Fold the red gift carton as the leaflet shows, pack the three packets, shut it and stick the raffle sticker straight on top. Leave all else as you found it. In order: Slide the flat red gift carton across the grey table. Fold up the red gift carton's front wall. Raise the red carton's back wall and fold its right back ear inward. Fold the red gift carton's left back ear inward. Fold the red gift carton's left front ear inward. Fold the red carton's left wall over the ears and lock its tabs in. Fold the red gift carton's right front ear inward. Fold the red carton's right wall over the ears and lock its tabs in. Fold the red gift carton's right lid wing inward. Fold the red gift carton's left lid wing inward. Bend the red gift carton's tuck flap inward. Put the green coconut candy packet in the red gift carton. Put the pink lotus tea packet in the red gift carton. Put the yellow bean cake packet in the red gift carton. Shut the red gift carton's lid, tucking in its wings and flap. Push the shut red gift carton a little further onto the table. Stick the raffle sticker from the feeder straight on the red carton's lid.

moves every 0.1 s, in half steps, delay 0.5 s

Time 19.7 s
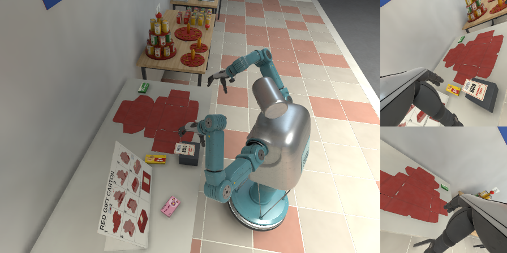C549 R547715517500600500416500554096t515488623i521606624m504606625e616685556 L509711414500600500584500446096t515512623i521394624m504394625e536716353

hold
Lm500502500
Li498500500m500519499
Li496500500m500544485
Li495500500m501556462
Lm502543456
Li498500500m502519467
Lm501505486
Lm500501493
Lm500500495
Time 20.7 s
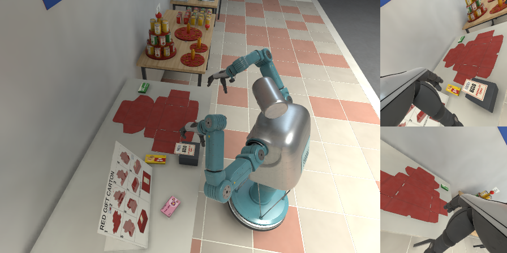C549 R547715517500600500416500554096t515488623i521606624m504606625e616685556 L509711414500600500584500446081t515512623i518394624m504437611e536716353

hold
R502506495496500500500
R504516488490498496500
R507524480482496494500e502508510
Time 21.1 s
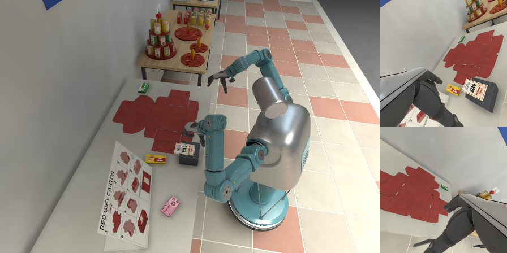C549 R547715517500600500416500554096t515488623i521606624m504606625e616685556 L509711414500600500584500446072t515512623i516395624m506457578e536716353

R509532470475496491500e505510513
R514538462465496489500e504514516
R519544453457498485500e502522521
R526544444449500482500e507526527
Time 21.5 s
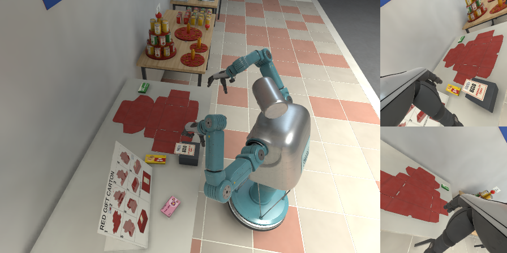C549 R547717515502600495415504553096t515488623i521606624m504606625e615686557 L509711414500600500584500446072t515512623i516395624m506456574e536716353

R535540433441502479500e508530529
R538530426433506474500e508532529
R541516420425512471500e511536532
R539496417416520465500e511540532
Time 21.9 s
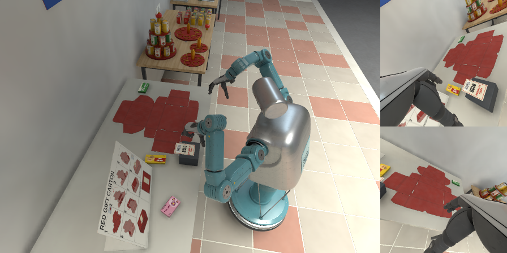C549 R551725505511595470416525548096t515488623i521606624m504606625e616688560 L509711414500600500584500446072t515512623i516395624m506456574e536716353

R531470418409528458500e509546533
R512442426402536452500e507544527
R491418441399542449500e504546524
R465398463397548445500e502542521
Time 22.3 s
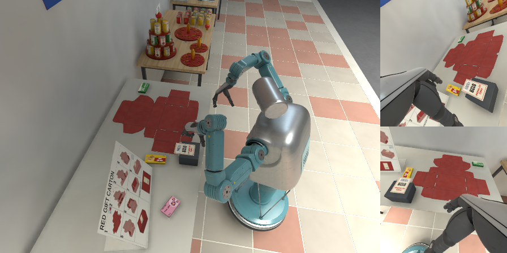C549 R558729490522571433424555534096t515488623i521606624m504606625e618695566 L509711414500600500584500446072t515512623i516395624m506456574e536716353

R442382490397552441500
R420378520395552435500
R404382551393552434500
R392394579391550431500
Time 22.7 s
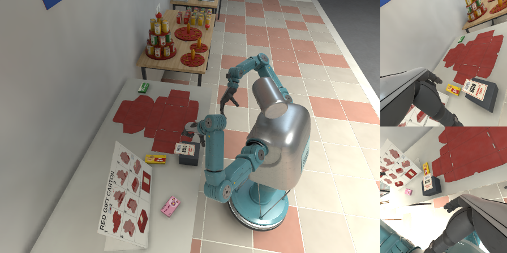C549 R561716473513506401452588499096t515488623i521606624m504606625e619703572 L509711414500600500584500446072t515512623i516395624m506456574e536716353

R390414604388548429500
R392442625387544430500
R399474642387542430500
R410508648387540430500
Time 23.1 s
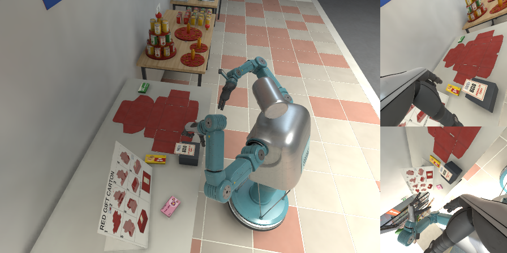C549 R541686480459437434483576438096t515488623i521606624m504606625e618712574 L509711414500600500584500446072t515512623i516395624m506456574e536716353

R424538646387540430500
R441566639388540434500
R461586629392540439500
R477602616397540441500
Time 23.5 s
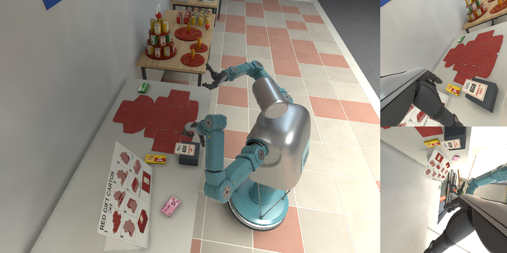C549 R520676505420441497485525404096t515488623i521606624m504606625e614719574 L509711414500600500584500446072t515512623i516395624m506456574e536716353

R493610598405540442500
R510610580412542445500
R522606564420542449500
R532600552428540452500
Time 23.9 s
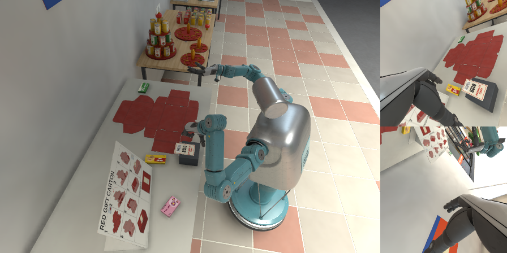C549 R507694539414512549450459423096t515488623i521606624m504606625e612726574 L509711414500600500584500446072t515512623i516395624m506456574e536716353

R540590540436538455500
R545578531444536458500
R546566522452532462500e497516497
R544556516459528465500e494516496
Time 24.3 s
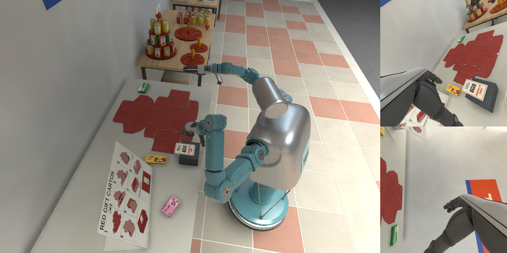C549 R510716553440566546420450467096t515488623i521606624m504606625e611731574 L509711414500600500584500446072t515512623i516395624m506456574e536716353

R540546512467524468500
R535536507473520472500
R530526505478516479500
R522518502485512485500
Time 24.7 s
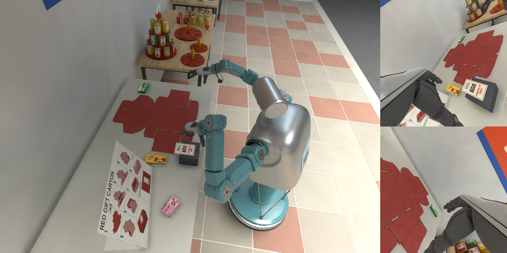C549 R521736559477595520404475511096t515488623i521606624m504606625e611734574 L509710414500600500584500446072t515512623i516395624m506456574e536716353

R516510502492506490500
R506504500496502495500
hold
R500500500
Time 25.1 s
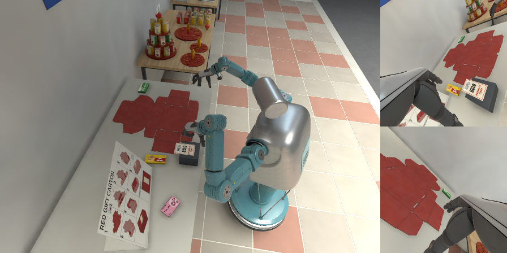C549 R528743560495600504403494525096t515488623i521606624m504606625e611736574 L509711414500600500584500446072t515512623i516395624m506456574e536716353

hold
hold
hold
Ri499500500m500493500
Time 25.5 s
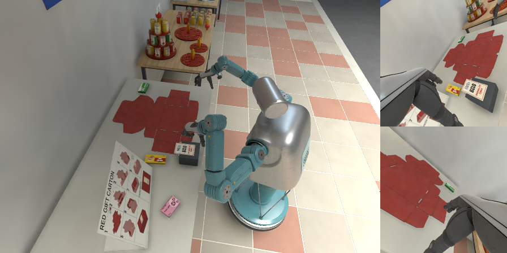C549 R531744560500600500404500528096t515488623i521606624m504606625e611736574 L509711414500600500584500446072t515512623i516395624m506456574e536716353

Ri497500500m500467494
Ri495500500m501444473
Ri495500500m502448456
Rm502471460
Rm501491477
Rm500497491
Rm500499494
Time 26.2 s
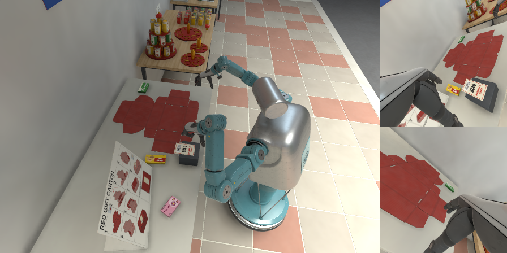C549 R531744560500600500404500528086t515488623i518606624m504573619e611736574 L509711414500600500584500446072t515512623i516395624m506456574e536716353

hold
hold
hold
hold
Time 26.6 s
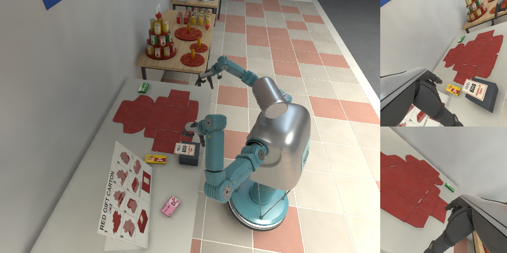C549 R531744560500600500404500528072t515488623i515605624m506544579e611736574 L509711414500600500584500446072t515512623i516395624m506456574e536716353

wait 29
R500496500 L500496500
R502488499e494496492 L502488499e497492503
R502474499e496488486 L504476498e499484503
R503464497e499474483 L504466498501500502500e501472502
R501456497e500464480 L504456498e502464504
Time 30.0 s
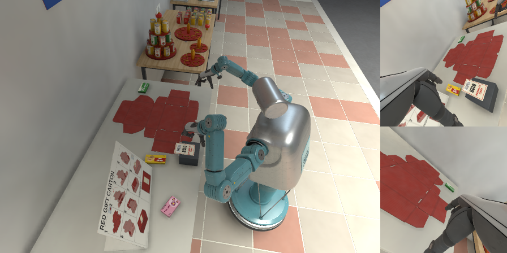C549 R531744560500600500404500528072t515488623i515605624m506543574e611736574 L509711414500600500584500446072t515512623i516395624m506456574e536716353

R502448499e500456480 L502448499e499456507
R500448500e500456480 L501450497e499456507
R500454500503502501500e503458481 L500456500e502460504
R500458500e506458482 L500458500e504460500
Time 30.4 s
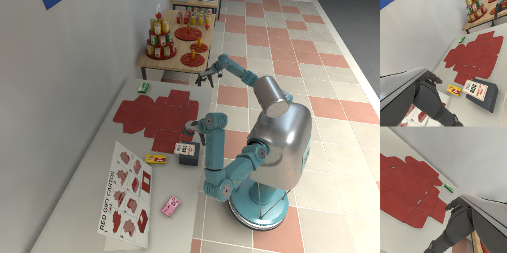C549 R531739560500600500404500528072t515488623i515605624m506543574e610733572 L510706414499600500584501446072t515512623i516395624m506456574e535713354

R500458500e506456484 L500458500e504458500
R500460500e506458484 L500460500e504460500
R500460500e506458484 L500458500e505460502
R500460500e506458484 L500460500e504460500
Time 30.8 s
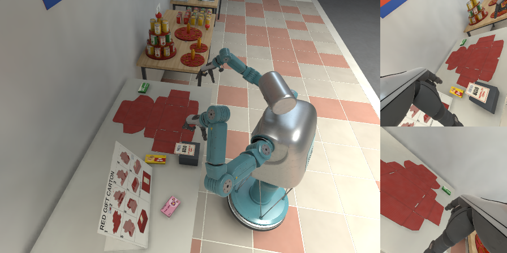C549 R531727559499600501404499529072t515488623i515605624m506543574e611724567 L510694413499600500584501446072t515512623i516395624m506456574e535704355

R500458500e504456483 L500458500e505460502
R500460500e504456483 L498460501e505460502
R500458500e504456483 L500458500e503460503
R500462500e504456483 L500460500e504462500
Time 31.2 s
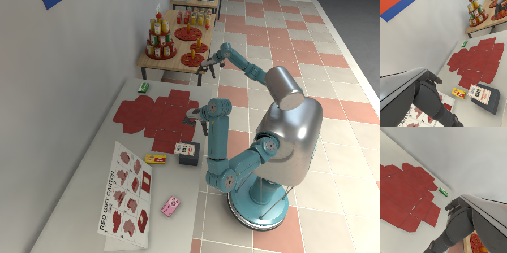C549 R531720559499600501404499529072t515488623i515605624m506543574e612715564 L510687413499600500584501446072t515512623i516395624m506456574e536695356

R498458501e504454483 L498458501e505458502
R498458501e504454483 L498458501e503460503
R500458500e504454483 L498458501e502460506
R500458500e503454481 L499458503e502458506
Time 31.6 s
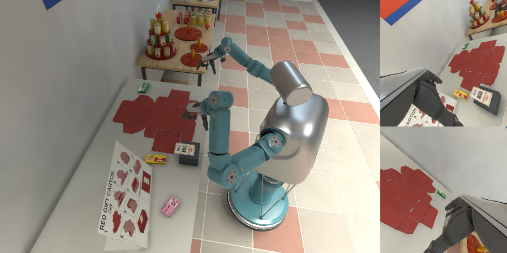C549 R531710559499600501404499529072t515488623i515605624m506543574e613706560 L510677413499600500584501446072t515512623i516395624m506456574e537687356

R498456501500500500500e501450482 L499454503e502456506
R498460501e500454480 L498456501e501460508
R498466501499500498500e501460482 L498464501e502464504
R498476501e502468484 L498476501e503472501
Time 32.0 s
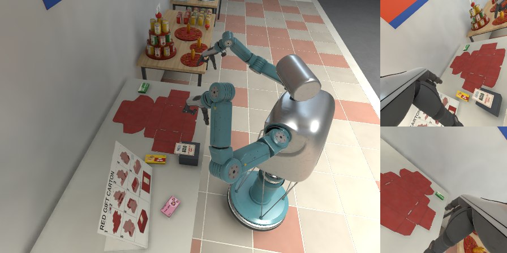C549 R531701559499600501404499529072t515488623i515605624m506543574e613696557 L510668414499600500584501446072t515512623i516395624m506456574e538678357

R498488501e500484489 L498488501499500498500e501484502
Re498498494
R499502503
L499498503
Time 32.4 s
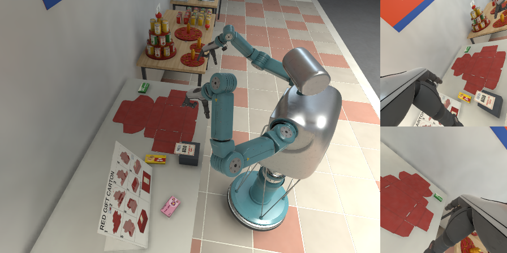C549 R531694560500600500404500529072t515488623i515605624m506543574e614686553 L510660414499600500584501446072t515512623i516395624m506456574e538670358

hold
hold
hold
hold
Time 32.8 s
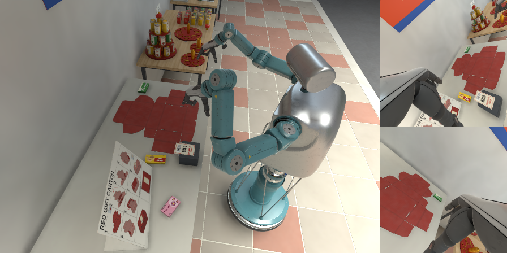C549 R530693560500600500404500529072t515488623i515605624m506543574e613685551 L509659414500600500584500446072t515512623i516395624m506456574e538668358

hold
hold
B500499501
B502495504
B506487511
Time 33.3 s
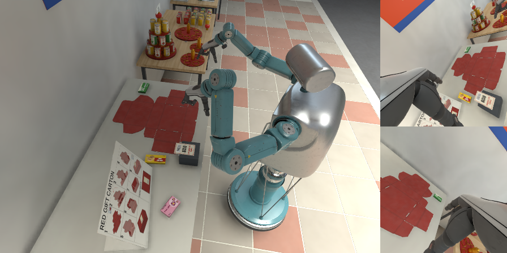C549 R531692560500600500404500529072t515488623i515605624m506543574e613685551 L509659414500600500584500446072t515512623i516395624m506456574e538668359

L501498502 B510478518
B514469524
B517462530
B520456536
B523451541
B526446544
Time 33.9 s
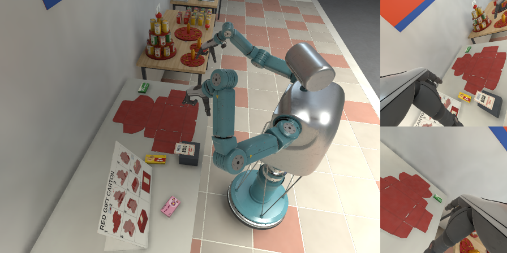C549 R528692561500600501403500526072t515488623i515605624m506543574e611684556 L511659415500600500586500449072t515512623i516395624m506456574e542668361

B528443547
B529440550
B530438552
B530438552
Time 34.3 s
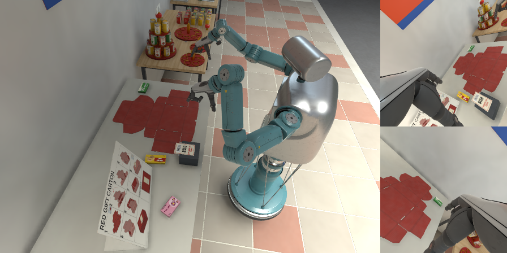C549 R518692568500600501401500516072t515488623i515605624m506543574e601684572 L517659421500600500591500458072t515512623i516395624m506456574e553668370

B530439551
B529440549
B528443547
B525447544
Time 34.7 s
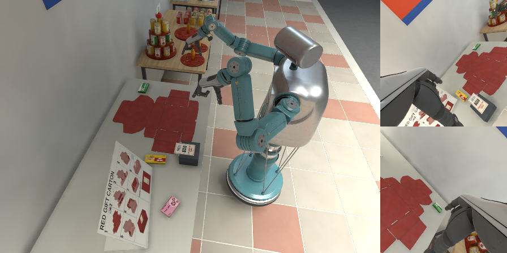C549 R503692576500600501400500501072t515488623i515605624m506543574e584684592 L524659430500600500596500472072t515512623i516395624m506456574e567668385

B523452540
B520458535
B516464529
B513471523
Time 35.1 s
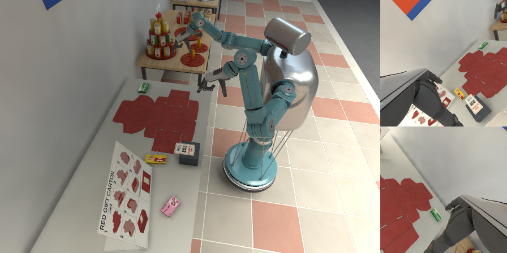C549 R484692583500600500401500484072t515488623i515605624m506543574e565684609 L529659442500600500599500488072t515512623i516395624m506456574e579668403

B509479517
B505488511
hold
hold
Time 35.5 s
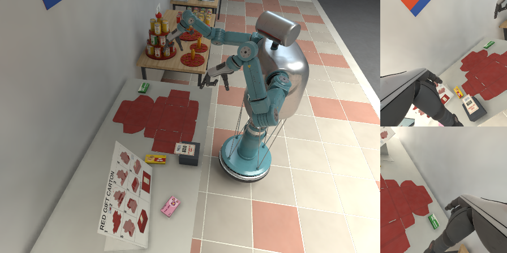C549 R474693584500600500403500475072t515488623i515605624m506543574e549684620 L531659449500600500600500498072t515512623i516395624m506456574e586668416

hold
hold
hold
hold
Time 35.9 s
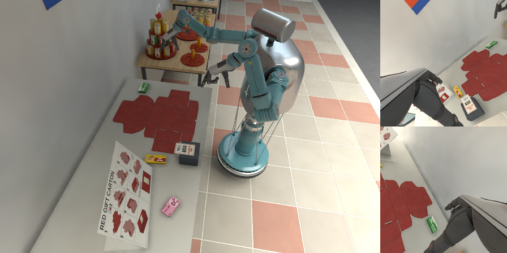C549 R470692584500600500404500471072t515488623i515605624m506543574e544684623 L533659451500600500600500501072t515512623i516395624m506456574e588668421

hold
hold
hold
hold
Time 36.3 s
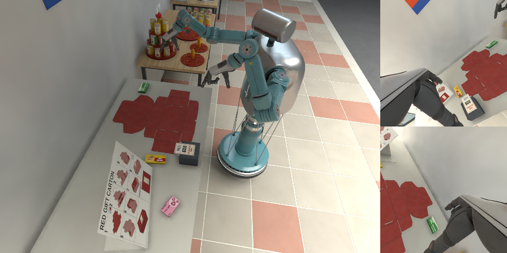C549 R470692584500600500404500471072t515488623i515605624m506543574e544684623 L533659451500600500600500501072t515512623i516395624m506456574e587668420

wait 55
R507532491t500502501i500498501 L478546520500506500500t500498500i500501500e516512491
R516564480i500496501 L458592539500512500500t500496501i500504501e522526484
R518582475i500494502 L448616548500516500500t500485504i500515504m500500498
R518580475t500503501i500496501 L446616548500516500500t500496501i499504501m500500501
R518578475t500503501i500496501 L447614550500516500500m500500501
R518580475t500508502i500492502m500500498 L447616550500516500500i500498499
R518580475t500504500i500499500m501500500 L447616550503518501500t500500501
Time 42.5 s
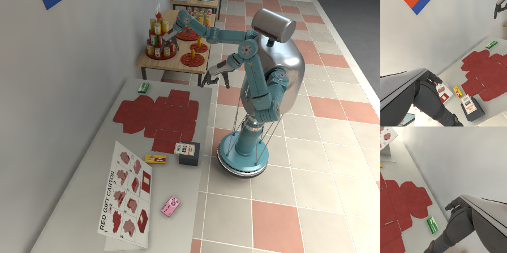C549 R472699582500600500404500471070t515489623i515604624m506543574e544690624 L529668455500600500600500497069t515510623i516396624m506456574e590670419

R518580475t500506501i500494501m500500499 L449616549503518501500t500491502i500505501m500500497
R518578475t500498499i500503499m500500501 L448614548501516502500t500499499i500497498m500501500
R518578475t500503499i500499499 L446614548501516502500t500499499m500500501
R518580475t500502499 L446614548501516502500m500500501
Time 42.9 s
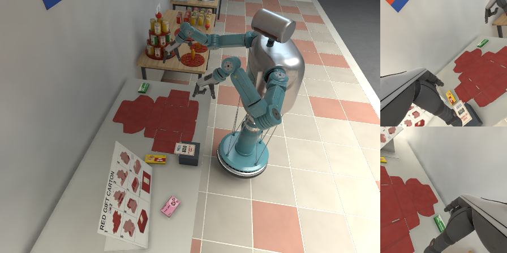C549 R475713578500600501404500471064t515492624i515599626m506543574e547702625 L519688464501600499599499487060t515506625i515405627m506456574e588678419

R520580474t500504499i500498499 L446614548500516500500t500498499i500498498e461542531
R520580476t500502500i500499500 L446614548500514500500t500496500i500501498
R519578477t500510501i500491501m500500498 L446614548499514503500i500498499
R518580475t500503500i500498500m500500501 L447616550499516503500t500485501i500508501m500500498
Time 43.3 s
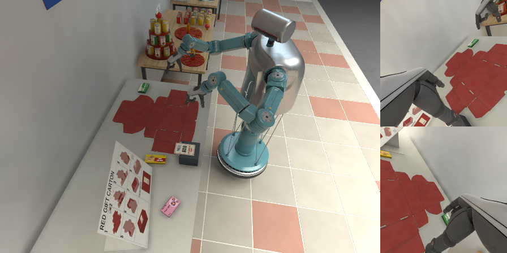C549 R479730573500600501404500472058t515496625i515595626m506543574e551712625 L508712474500600500597500475054t515501626i515409628m506457573e582687423

R518578475t500505500i500497500m501500500 L446614548501516502500t500497499i500502499m500500501
R518580475t500513500i500489500m500500499 L446614548501516502500t500497496i500501499m500500501
R517578478t500501497i500497495m500501500e518528490 L450612547501514502500t500501494i500498499
R514578481t500501498i500499499m499500500 L461604536498512501500i500503495
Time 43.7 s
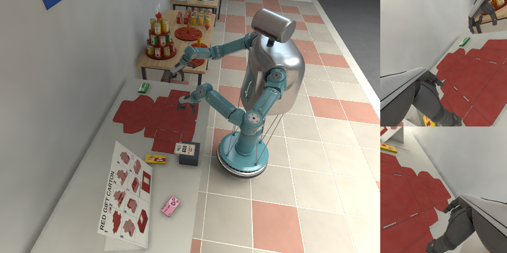C549 R483748567500600500404500471051t515502624i515592626m506543574e556721623 L496739485501600500593499464053t516499625i515407626m506456574e574697430

R509576490t500504499i500496500m500500499 L472592522498508501500t500495503i500509501m500500498
R504566494t500497497i500502497m500500501 L485574511t500502501i500501497m500500499e490524534
R502552499t500501501i500497499m501500500 L495556504t499501499i500500496m500500501e498516520
R500538500t500507501i500492498m500500498 L500540500501500502500m500500501
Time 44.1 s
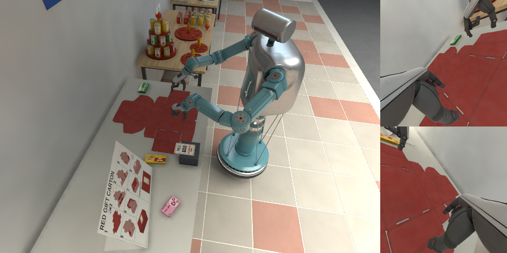C549 R486763562500600500404500471038t515511625i515584626m506543573e560728620 L486760494500600500589500454045t516493623i515410626m506456574e566708443

R500528500t500495500i500503498m500500501 L500528500t497500497
R501518502t500499499i500504500m500500501 L499514498t498500499
Rt501504500i501500500m500500499 Lt501500500
R501516502500500500500t502512500i501489499m500500497 Lt501500500
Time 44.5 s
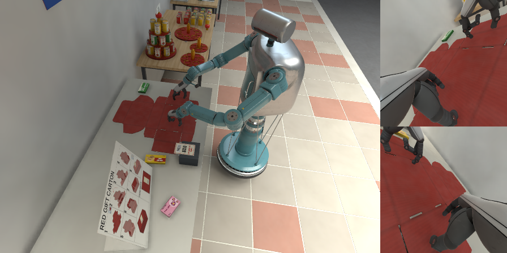C549 R488779560500600500404500471038t516510622i516583622m506544574e563732618 L482779499500600500587499450042t516492622i516414623m506456574e563714451

Ri501487498 Lt499500500
Rt502511500i500493499m500500497 Lt499500500
R492516508501498502500t502509500i500499500m500500497 L497510503t500501500
R484512518501496502500i500502500m500500497 L493510514500496500500t501500500
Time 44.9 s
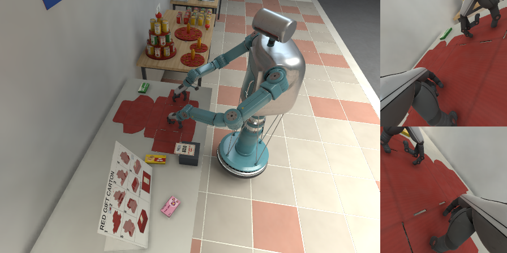C549 R488780560500600500404500471039t514510622i515584622m506544574e564732617 L482781499500600500587500450043t514493619i516414620m506456574e563715452

R470512532499494503500m500500497 L487510527500492500500t501500500
R456512546499490503500m500500497 L485510541502488499500i500498501
R453512554501486502500m500500497 L488510548502486499500i499498501
R460512554501484502500m500500497 L495510550500484500500t503498500
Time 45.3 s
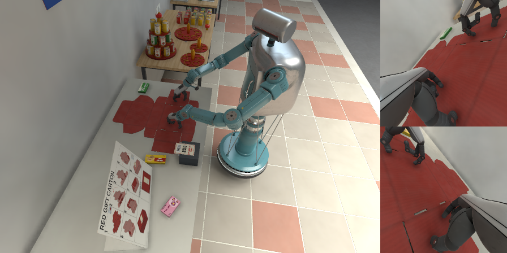C549 R488780560501600500405501470031t515511623i516572621m506544569e563731617 L482781499500600500587500450043t514493619i515414619m506456574e563715453

R467512551501486502500 L504510546500484500500
R476512547501486502500t496501500m500501498 L511510543500486500500t503499500i501497500
R486510540501486502500 L519510535500486500500i501498500
R495510535501486502500m500501499 L526510530500488500500
